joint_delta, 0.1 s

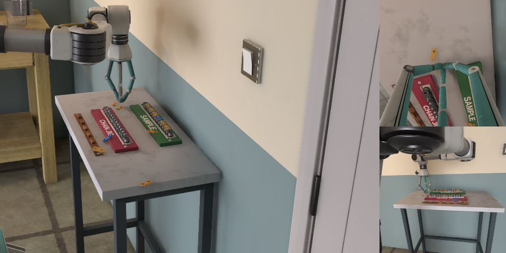R joints 89 27 -90 101 87 -89 124, 588 -36 31, 0 -1 -100, 64 -77 0, 0, tips 0 -5 200, 4 3 200, -5 3 200. Torso joints 343. Base. Camera 13 -1834 756, 39 83 -40, 91 -41 3

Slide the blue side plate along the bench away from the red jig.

R504502503502505495500500t500504498i493495497m505497498 B500500500
